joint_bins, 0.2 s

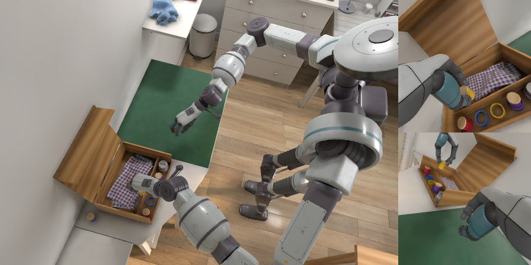R joints 80 38 -93 111 19 -38 56, 633 75 89, 20 22 -96, 68 67 29, 17, tips 22 39 153, 30 77 155, 5 76 155. L joints 49 72 -48 110 35 -47 52, 687 429 140, 16 0 -99, -99 -5 -16, 26, tips 21 -34 153, 30 -80 154, 6 -81 155. Torso joints 521. Base. Camera 440 741 1328, 7 -49 -87, -95 -29 9

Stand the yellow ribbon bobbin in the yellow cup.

128 128 128 128 128 128 128 37 128 128 128 128 128 128 128 128 128 122 127 128 136 117 124 139 25 128 128 128 128 128 128 128 128 128 128 128 128 128
